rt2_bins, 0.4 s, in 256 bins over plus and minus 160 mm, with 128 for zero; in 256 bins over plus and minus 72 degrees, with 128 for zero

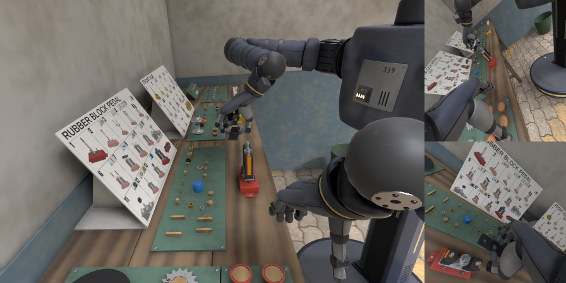R 456 -156 142, 0 0 -100, 88 -48 0, 12, tips 18 27 107, 18 65 108, 6 44 64, -10 42 58, -22 42 52. L 496 265 140, 1 0 -100, 11 99 0, 96, tips 15 12 123, 21 -106 124, 4 -106 125, -13 -107 122, -28 -104 102. Base. Camera 708 494 447, -24 -87 -42, -95 30 -7

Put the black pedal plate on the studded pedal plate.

0 117 165 134 128 128 141 255 128 128 128 128 128 128 128 128 128 128 128 128 128 128 128 128 128 128 128 128 128 0 128 128 128 128 128 128 128 128 128 128 128 128 128 128 128 128 128 128
